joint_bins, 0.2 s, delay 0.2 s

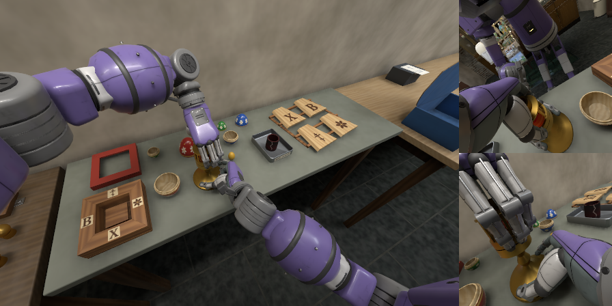R joints 31 23 -40 119 -16 -53 106, 486 -8 833, 43 68 -59, 85 -53 1, 49, tips 24 4 124, 18 90 125, 7 45 63, -10 43 56. L joints 115 11 -98 59 127 -96 -113, 488 6 928, 0 -1 -100, 94 35 0, 50, tips 16 -15 124, 21 -80 125, 4 -81 126, -13 -74 121. Torso joints 415. Base. Head -10 49. Camera 168 -13 1294, 65 -11 -75, -17 -99 0

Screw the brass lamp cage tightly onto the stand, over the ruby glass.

128 128 128 127 128 129 128 92 128 128 128 128 128 128 128 128 128 128 128 128 130 122 121 122 129 124 113 95 128 128 128 128 128 128 128 128 128 128 128 128 129 128 128 128 128 128
